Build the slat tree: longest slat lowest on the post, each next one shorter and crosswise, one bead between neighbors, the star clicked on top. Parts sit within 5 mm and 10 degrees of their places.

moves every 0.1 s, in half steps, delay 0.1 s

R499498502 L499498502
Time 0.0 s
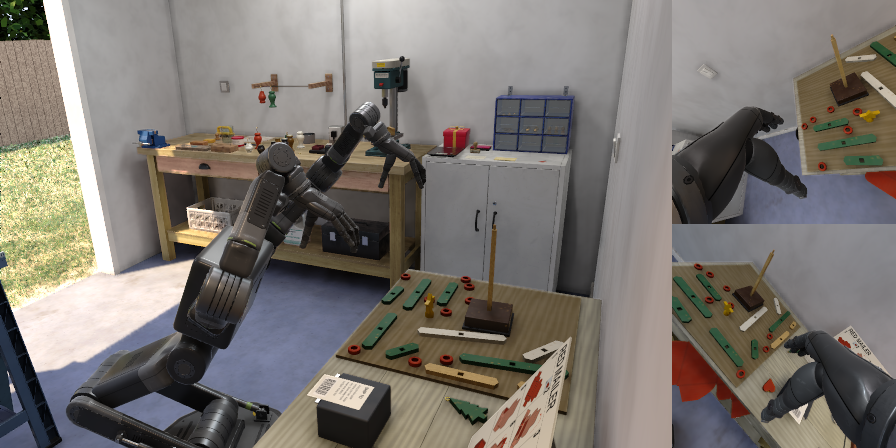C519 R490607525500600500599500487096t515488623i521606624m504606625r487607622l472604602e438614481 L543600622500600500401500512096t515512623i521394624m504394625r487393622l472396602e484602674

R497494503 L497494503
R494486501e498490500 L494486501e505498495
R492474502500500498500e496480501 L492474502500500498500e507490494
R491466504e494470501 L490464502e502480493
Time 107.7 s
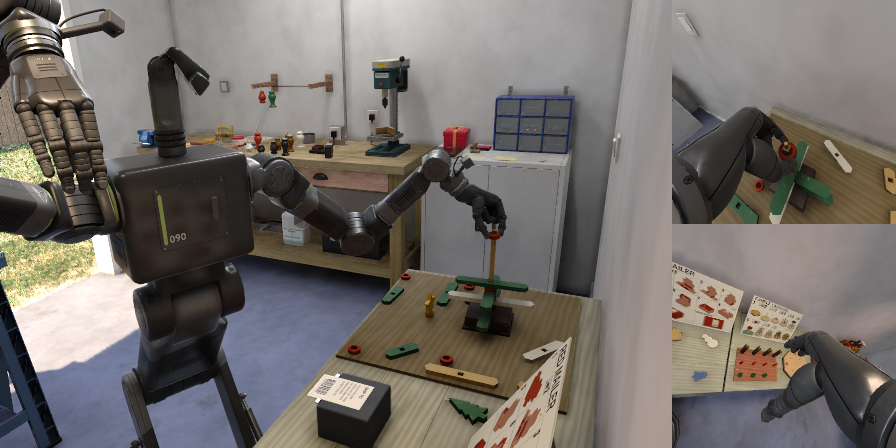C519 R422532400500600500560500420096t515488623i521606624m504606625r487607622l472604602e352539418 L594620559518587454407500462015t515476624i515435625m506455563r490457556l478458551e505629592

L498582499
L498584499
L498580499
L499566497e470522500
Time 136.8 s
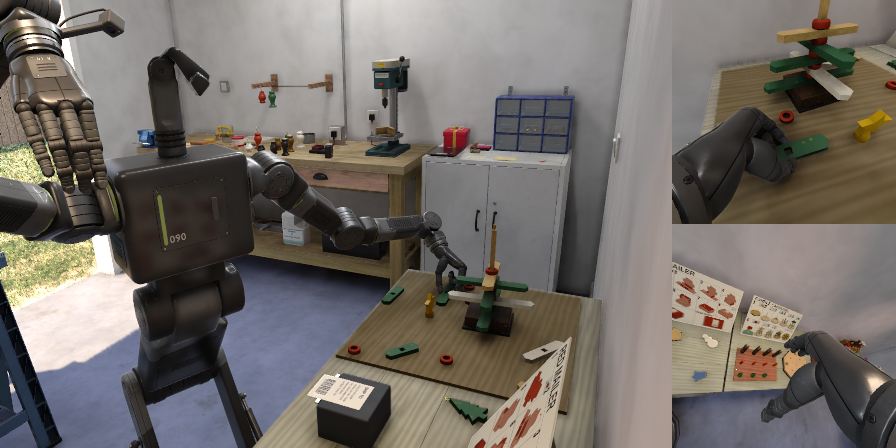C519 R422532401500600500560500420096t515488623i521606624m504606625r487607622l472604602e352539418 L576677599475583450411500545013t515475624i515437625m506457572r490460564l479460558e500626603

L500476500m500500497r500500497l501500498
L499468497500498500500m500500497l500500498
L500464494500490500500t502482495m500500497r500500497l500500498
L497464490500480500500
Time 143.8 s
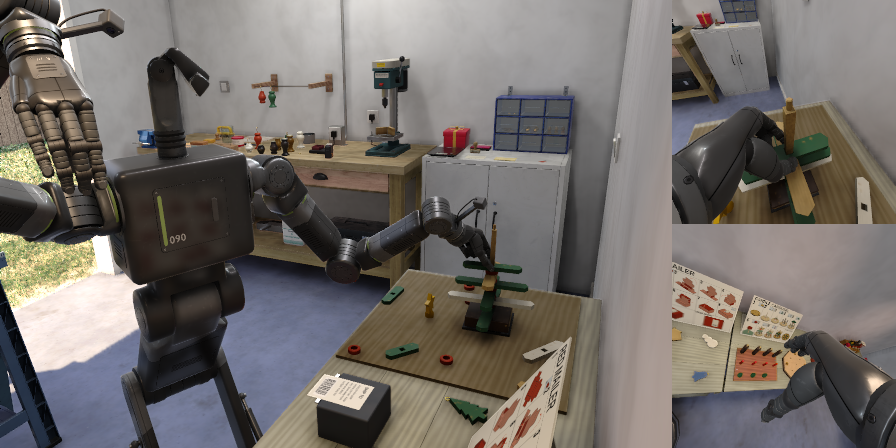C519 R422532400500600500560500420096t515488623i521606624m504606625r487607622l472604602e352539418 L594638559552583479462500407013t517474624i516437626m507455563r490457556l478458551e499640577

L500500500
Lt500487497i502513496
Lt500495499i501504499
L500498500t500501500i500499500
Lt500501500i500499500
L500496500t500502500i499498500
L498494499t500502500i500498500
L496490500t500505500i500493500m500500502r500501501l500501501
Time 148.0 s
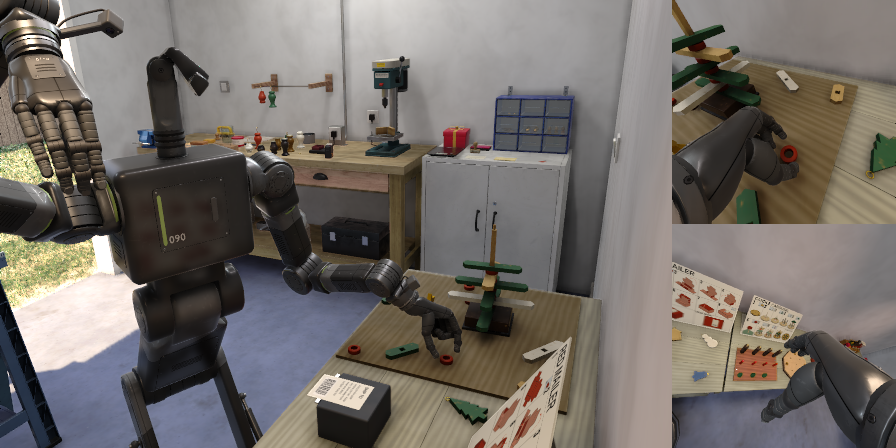C519 R422532400500600500560500420096t515488623i521606624m504606625r487607622l472604602e352539418 L557673515519587454407500462025t516481624i515426626m506456574r490460566l479461560e471651582

L500512500t499496500i499506500
L500508500t499496500i499507500
Lt500496500i500507500
Lt500499500i500503499
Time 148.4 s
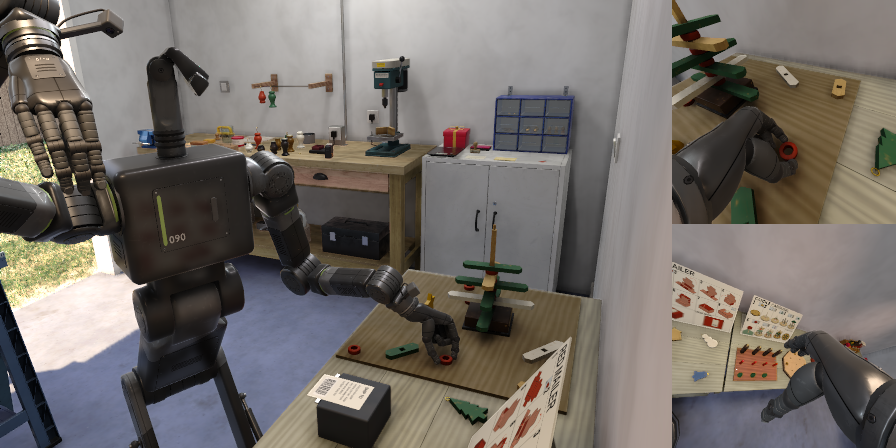C519 R422532400500600500560500420096t515488623i521606624m504606625r487607622l472604602e352539418 L557677515519587454408500462018t515477625i515433626m506456574r490460566l479461560e469651582

Lt500495499i501507498l500500499
Lt501490497i502511496m500500497r500500497l500500498
L500496500t501488497i502513496l501500497
L500488500i501510497
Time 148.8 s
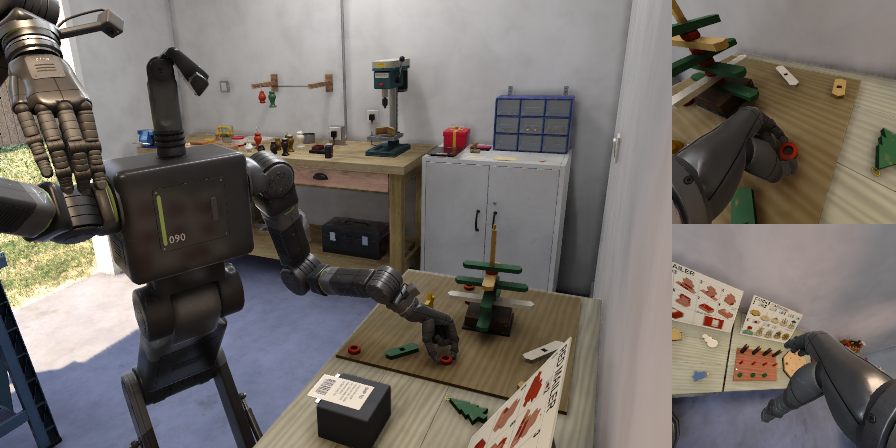C519 R421532400500600500560500420096t515488623i521606624m504606625r487607622l472604602e352539418 L557677515519587454408500462016t515477624i516435625m506456573r490460564l479461559e469651582

L502476501t500493499i500506499m500500497r500500497l501499497
L502466501t500494499i500505499m500500497
L509450503r500500497l500500498e526494503
L516434508502500501500m500500497r499499498l500500498e539490504
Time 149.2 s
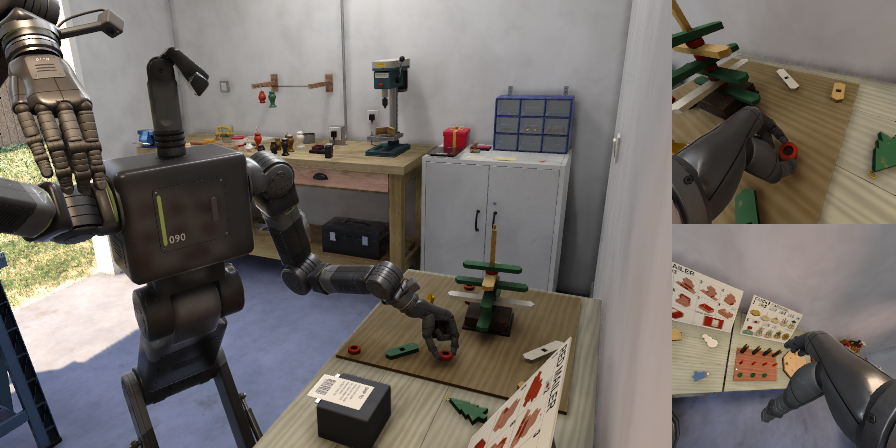C519 R422532400500600500560500420096t515488623i521606624m504606625r487607622l472604602e352539418 L557672515519587454408500462016t515476624i515435626m506456569r491460561l479460555e472650582

L524418515504502501500l500499498e554484505
L531408520504504501500e563478504
L537402526504508501500e571472509
L540398530504510501500e574464512
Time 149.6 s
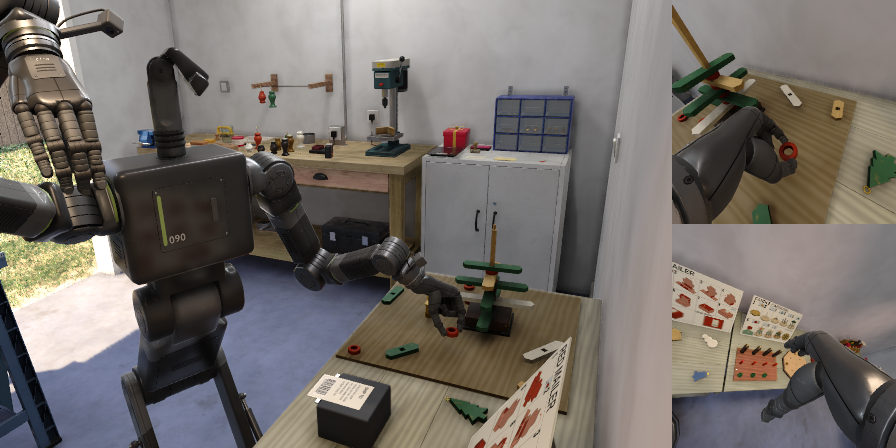C519 R422532400500600500560500420096t515488623i521606624m504606625r487607622l472604602e352539418 L562657518518588456407500463016t515476624i515435626m506456567r490459559l479460554e481648583

L543396535502514501500e575456517
L544398537502520501500
L545402544501524503500
L548404550502528501500
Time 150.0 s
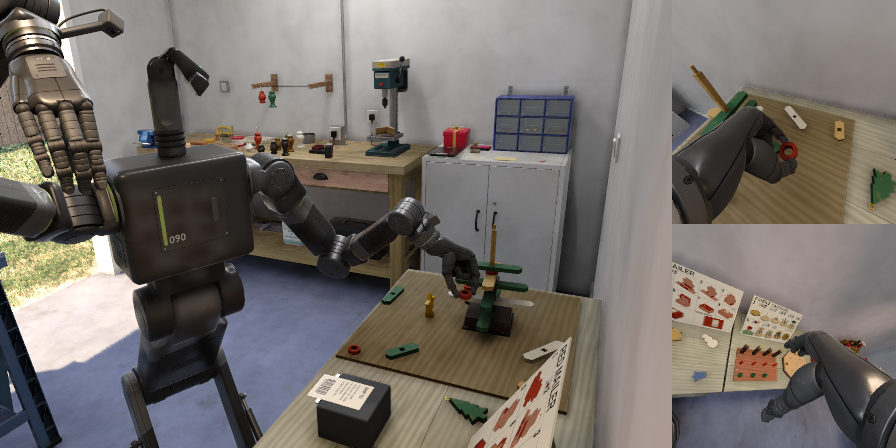C519 R422532400500600500560500420096t515488623i521606624m504606625r487607622l472604602e352539418 L570637525513589456404500473016t515476624i515435626m506456567r490459559l479460553e496639587

L550408555500530500500
L549412558498534499500
L548420560498536499500
L547428562496536499500
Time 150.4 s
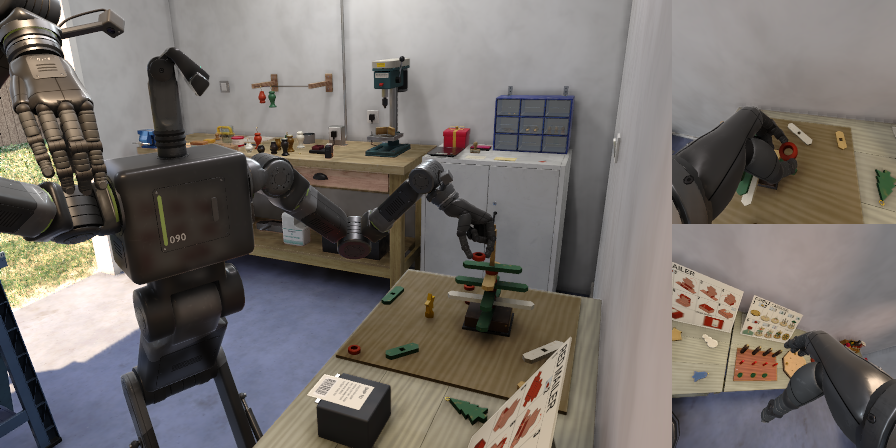C519 R422532400500600500560500420096t515488623i521606624m504606625r487607622l472604602e352539418 L580618536502589454400499494016t515476624i515435626m506456567r490459559l479460553e507627592

L546442561496536500500t500493499i501507498m500500499r500499499
L542456560497536501500t500491499i501509498m500500498r500499498l500499499
L535474555498532499500t501490498i502510497
L530490552496528499500t501488497i502511497m500499498r500499498l500499498
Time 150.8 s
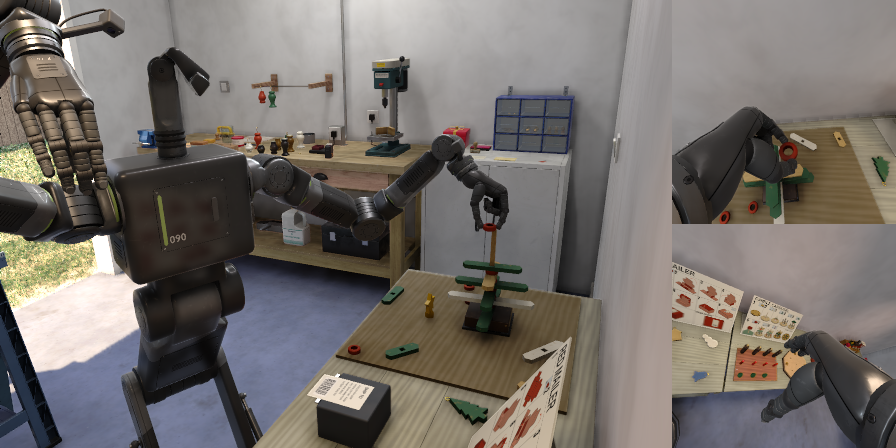C519 R422532400500600500560500420096t515488623i521606624m504606625r487607622l472604602e352539418 L590606549489588453402499520016t515477624i515435625m506456566r490458559l479459553e516615595

L523504542498524499500t501487497i502512497m500499498r500499498
L517510534498518499500i502512496
L508510518500510500500
L502504505500504500500t501489498i501511497
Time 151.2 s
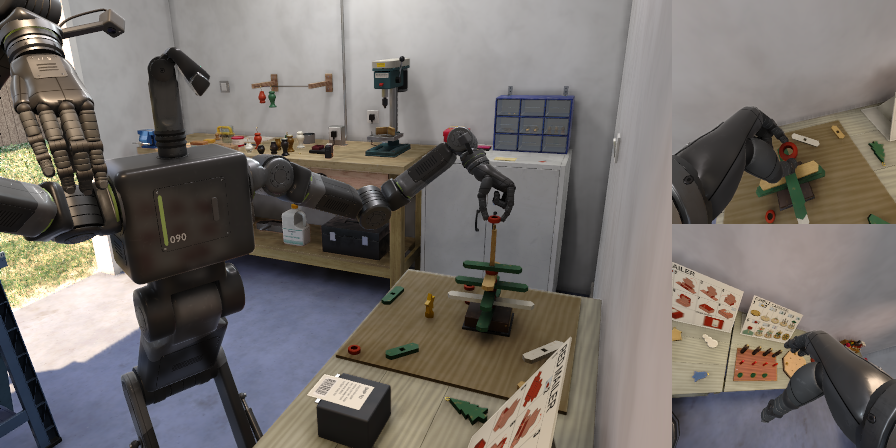C519 R422532400500600500560500420096t515488623i521606624m504606625r487607622l472604602e352539418 L595606558481587454407500537016t515476624i515435626m506455563r490457556l478458551e519609597

Lt502490498i501509498
Lt501494499i500505499
Lm500500501r500500501l500500501
L498498499m500501502l500501501
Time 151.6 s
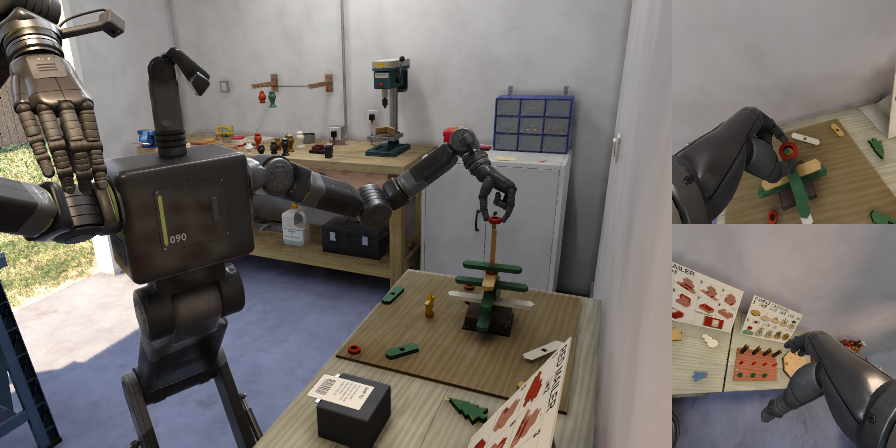C519 R422532400500600500560500420096t515488623i521606624m504606625r487607622l472604602e352539418 L595606559480587454408500539016t515476624i515435626m506455563r490457556l478458551e519608597

Lr500500502l501501502
L496498499
hold
hold
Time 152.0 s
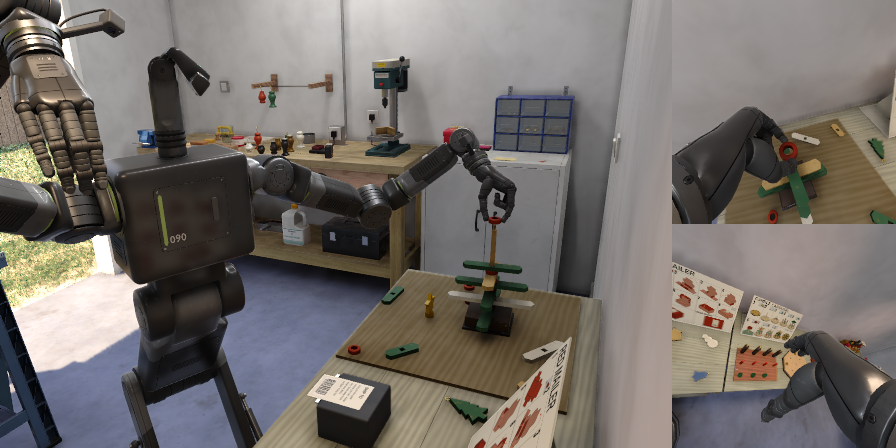C519 R422532400500600500560500420096t515488623i521606624m504606625r487607622l472604602e352539418 L595606559480587454408500539016t515476624i515434626m506456565r490457558l479459553e519608597

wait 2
L499502497
L501504498
L500508500
L498508499
